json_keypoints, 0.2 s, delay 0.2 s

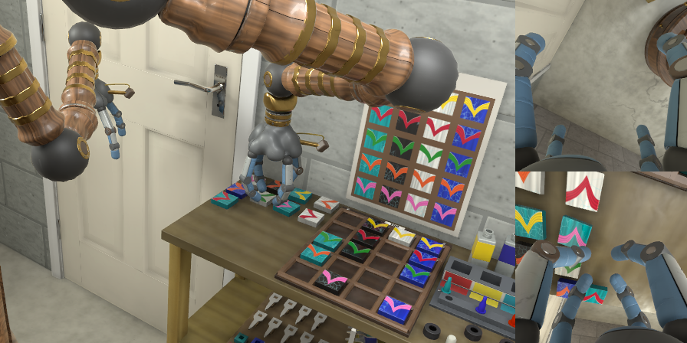R 641 -98 866, 0 -1 -100, -92 38 -1, 48, tips 0 -34 179, 34 0 179, 0 33 179, -34 0 179. L 519 434 854, 0 0 -100, 0 -100 0, 195, tips 0 110 179, 110 0 179, 0 -110 179, -110 0 179. Base. Camera -280 -710 1461, 73 52 -44, 61 -78 10
{"right": {"points": [640.8, -97.4, 985.8, 672.7, -111.6, 866.0, 609.8, -85.4, 865.5], "thumb": [0.0, -34.3, 179.0], "index": [34.0, -0.2, 179.2], "middle": [0.4, 33.5, 178.5], "ring": [-33.6, -0.3, 178.8]}, "left": {"points": [518.9, 434.3, 973.7, 518.6, 326.7, 853.7, 518.6, 542.1, 853.8], "thumb": [0.0, 109.7, 178.8], "index": [109.7, 0.0, 178.9], "middle": [0.0, -109.8, 178.8], "ring": [-109.8, 0.0, 178.8]}, "base": [0.0, 0.0, 0.000]}

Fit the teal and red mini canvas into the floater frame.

{"right": {"points": [614.5, -1.6, 967.1, 648.7, 0.0, 847.2, 580.8, -3.0, 847.0], "thumb": [0.0, -34.1, 178.7], "index": [34.1, 0.1, 178.7], "middle": [0.4, 33.3, 178.6], "ring": [-33.4, -0.2, 178.8]}, "left": {"points": [519.0, 435.2, 973.5, 518.8, 327.5, 853.5, 518.8, 542.9, 853.6]}, "base": [0.1, 0.1, 0.000]}
